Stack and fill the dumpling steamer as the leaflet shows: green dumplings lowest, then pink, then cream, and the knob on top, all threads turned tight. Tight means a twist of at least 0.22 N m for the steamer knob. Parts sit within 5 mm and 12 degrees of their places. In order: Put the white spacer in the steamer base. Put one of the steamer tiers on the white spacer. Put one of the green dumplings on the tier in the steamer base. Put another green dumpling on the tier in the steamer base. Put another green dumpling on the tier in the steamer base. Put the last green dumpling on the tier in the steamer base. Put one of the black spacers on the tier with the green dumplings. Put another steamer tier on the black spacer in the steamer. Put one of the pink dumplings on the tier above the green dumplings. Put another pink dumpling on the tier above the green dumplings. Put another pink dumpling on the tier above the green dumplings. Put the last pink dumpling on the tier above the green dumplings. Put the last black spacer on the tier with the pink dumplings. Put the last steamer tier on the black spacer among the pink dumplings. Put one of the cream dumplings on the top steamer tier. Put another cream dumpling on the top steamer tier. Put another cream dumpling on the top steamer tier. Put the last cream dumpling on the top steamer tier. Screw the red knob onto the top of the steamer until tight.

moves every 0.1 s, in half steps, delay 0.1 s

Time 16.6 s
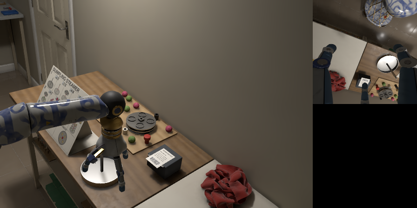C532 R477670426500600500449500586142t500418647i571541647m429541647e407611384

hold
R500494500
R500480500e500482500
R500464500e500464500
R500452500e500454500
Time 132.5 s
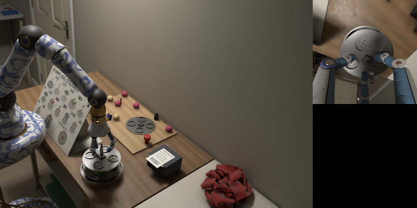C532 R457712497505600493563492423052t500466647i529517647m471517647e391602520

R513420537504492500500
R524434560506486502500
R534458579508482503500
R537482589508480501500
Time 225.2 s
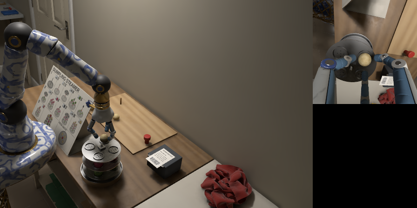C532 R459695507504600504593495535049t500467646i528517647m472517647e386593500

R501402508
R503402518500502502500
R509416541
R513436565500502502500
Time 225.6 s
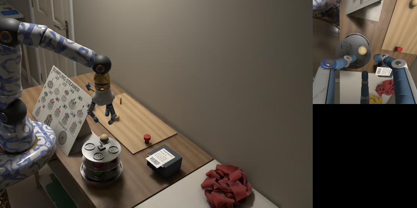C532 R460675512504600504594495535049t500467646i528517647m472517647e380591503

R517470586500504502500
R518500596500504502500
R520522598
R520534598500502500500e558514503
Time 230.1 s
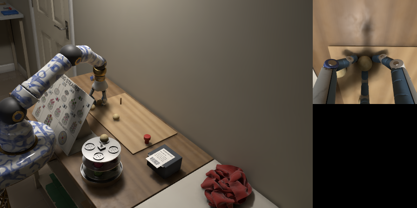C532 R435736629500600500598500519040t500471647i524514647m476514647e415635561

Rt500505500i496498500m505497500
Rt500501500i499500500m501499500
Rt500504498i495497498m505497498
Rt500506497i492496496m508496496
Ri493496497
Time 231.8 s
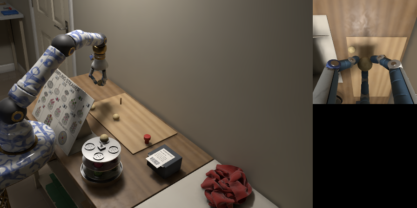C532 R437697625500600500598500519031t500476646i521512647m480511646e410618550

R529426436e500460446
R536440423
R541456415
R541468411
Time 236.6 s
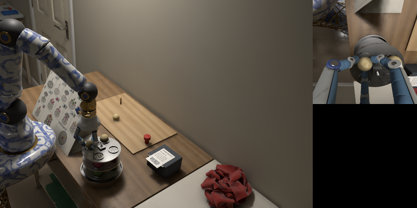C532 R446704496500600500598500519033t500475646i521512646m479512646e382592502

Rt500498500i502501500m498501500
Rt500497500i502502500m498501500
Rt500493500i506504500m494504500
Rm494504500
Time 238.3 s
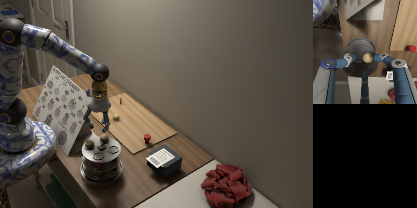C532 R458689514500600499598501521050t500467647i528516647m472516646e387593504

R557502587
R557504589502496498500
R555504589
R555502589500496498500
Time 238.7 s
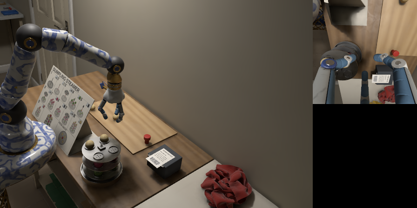C532 R468689530499600499597501523050t500467647i528516647m472516646e398596505

R555502589
R549504592502496498500
R534504597502496498500
R514504599502496498500
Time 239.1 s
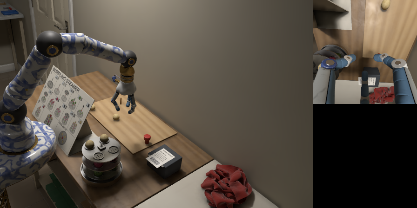C532 R480690549499600499597501525050t500467647i528516647m472516646e412604512

R492504600500496498500
R466504594500496498500
R445502588502496498500
R432502577502496498500
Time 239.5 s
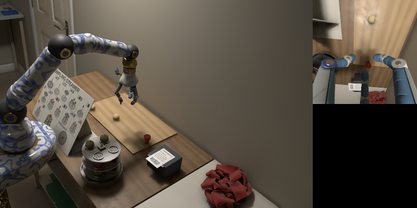C532 R478691570499600499596501528050t500467647i528516647m472516646e417609522

R424500568502496500500
R419502566500496500500
R417502564e474490518
R417502564500496500500
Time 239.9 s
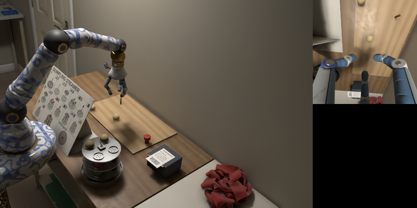C532 R460691588501600499595500531050t500467647i528516647m472516646e409606528

R419502564
R419506566502496502500
R419512564
R423526560502498500500
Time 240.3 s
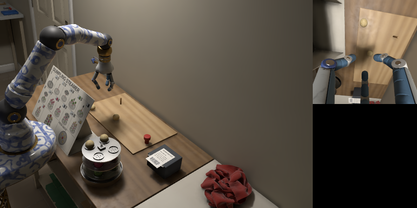C532 R445692600500600500594500533050t500467647i528516647m472516646e406605532

R429544555500498500500
R442564546500496500500
R459582535
R474592520
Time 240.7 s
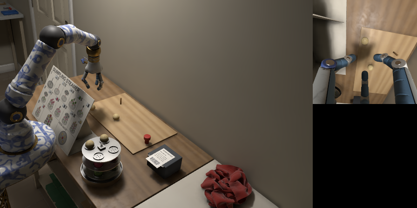C532 R429704612500600499594500535050t500467647i528516647m472516646e404610543

R485592509
R494580504
R500560500e519524514
R500536500
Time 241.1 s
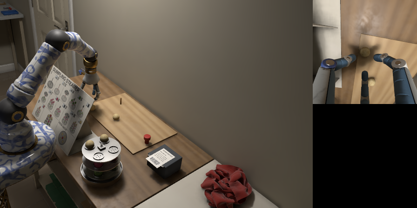C532 R426722614500600499594500535050t500467647i528516647m472516646e408616549

hold
hold
hold
R502500498
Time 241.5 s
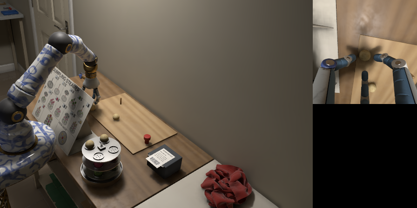C532 R426725614500600500594500535050t500467647i528516647m472516646e408617549

hold
R500502500
R500514500
R502530500
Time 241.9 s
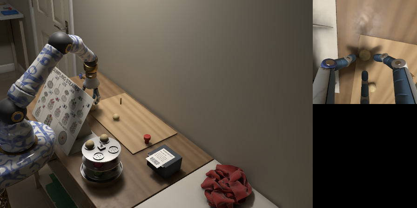C532 R426725614500600500594500535050t500467647i528516647m472516646e408617550

R502542500
R500544500
R498536500
R500524500
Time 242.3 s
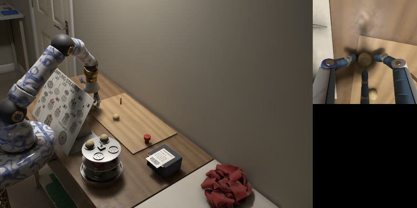C532 R426733614500600500594500535050t500467647i528516647m472516646e410620552

R500512500
hold
hold
hold
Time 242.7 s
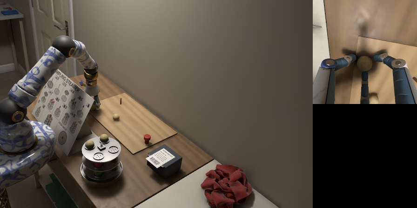C532 R426736614500600500594500535050t500467647i528516647m472516646e410622553

Rt500505500i496498500m504498500
hold
Rt500505500i496498500m504498500
Rt500505500i496498500m504498500
Rt500505500i496498500m504498500
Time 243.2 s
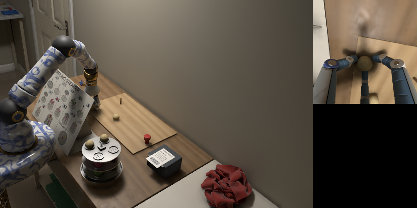C532 R426736614500600500594500535041t500472647i525514647m475514646e410622553

Rt500505500i496498500m504498500
Rt500505500i496498500m504497500
Rt500502499i497498499m502498499
Rt500505498i493496497m507496497
Rt500505497
hold
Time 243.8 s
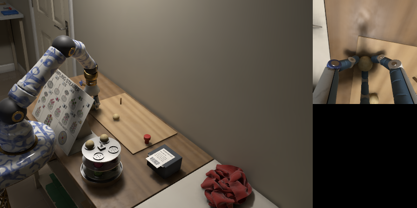C532 R426736614500600500594500535034t500476647i522513647m478513647e410622553

R500496500t500505498
R502486496
R507470492
R520456477500498500500
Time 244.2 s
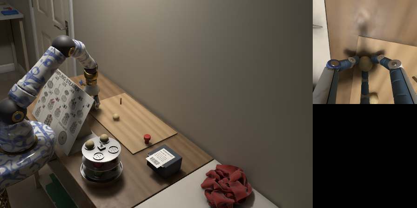C532 R427734614500600500594500535032t500477646i521512646m479513646e410620552

R540448457500494500500
R555448438500494502500
R562454431500494502500
R564460427498492500500
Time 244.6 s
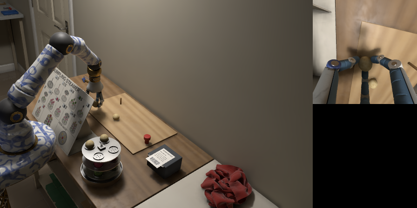C532 R436724604500600501592500538032t500477646i521512646m479513646e411613540

R566462425498492500500
R566464425500494500500e515482443
R568464423500494500500
R566464423498492500500
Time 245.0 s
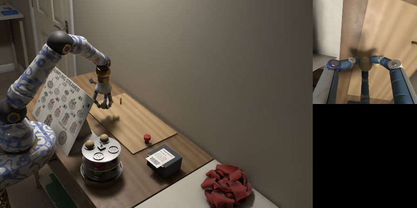C532 R450716588500600501590500543032t500477646i521512646m479513646e414609528

R564464425498492500500
R560464423498494500500
R555464416498494500500
R547462411500492500500
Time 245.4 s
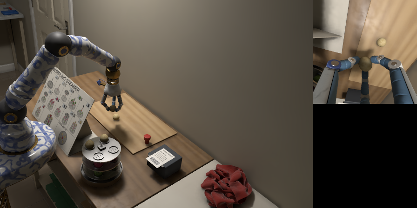C532 R463708571500600500588500548031t500477646i521512646m479513646e414606518

R537462409500492500500
R530462406498492500500
R522464403498492500500
R512464401498494502500
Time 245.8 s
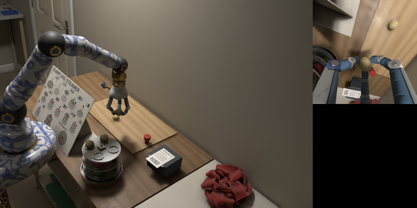C532 R470701554500600500585499553031t500477646i521512646m479513646e411603511

R506464400500494500500
R500464400500492500500
R498464400498492500500m505495498
R498466400498494502500
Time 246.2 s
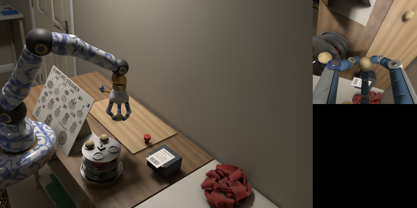C532 R472693533501600501582499557031t500477646i521512646m479513646e403598503

R500466402498494502500
R500470400498492500500
R498478398498492500500e482496473
R497500406500494502500
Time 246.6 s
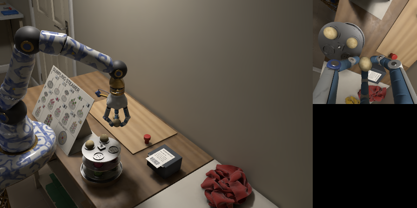C532 R472686512501600500579499562031t500477646i520512646m479512646e396596499

R500526420500494502500
R500542448
R500544476
R498534494
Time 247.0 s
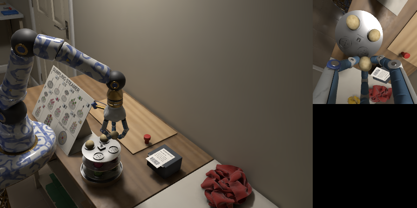C532 R472692494500600501576500565031t500477646i520512646m479512646e398597493

hold
Rt500503499i497498499m505497498
Rt500502499i498498499m504498498
hold
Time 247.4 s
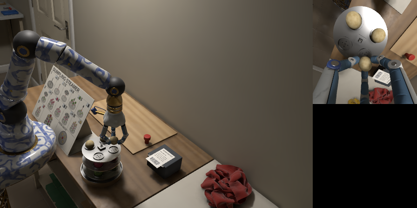C532 R471695494500600500576500565031t500477646i520512646m479512646e398597492

R500510500t500503499
R498530500i497499499
R498542500
R500538500
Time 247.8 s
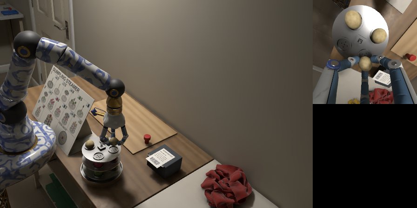C532 R471698494500600500576500565032t500476646i521511646m479512646e399598492

R498526502i496498499
Ri497499499
R500502500
hold
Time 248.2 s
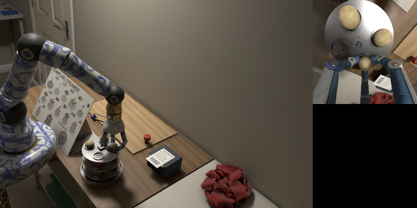C532 R471704494500600500576500565032t500477646i521512646m479512646e402599491

Ri497498499
R500498500t500501499i498499499m502499499
Rt500499500i500499500m501500500
R500498500i501501500m499500500
Rt500499500i502501500m498501500
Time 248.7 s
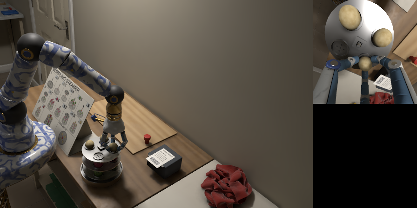C532 R471704494500600500576500565033t500476646i522512646m479512646e402599491

Rt500498500i502502500m498501500
Rt500497500i503502500m497502500
Rt500493500i505503500m494503500
Ri505503500m495503500
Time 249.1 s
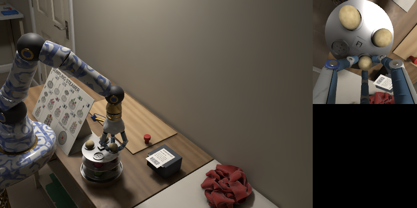C532 R471703494500600500576500565041t500472646i525514646m475514646e402599491

Rt500495500
hold
R500490502
R502470504
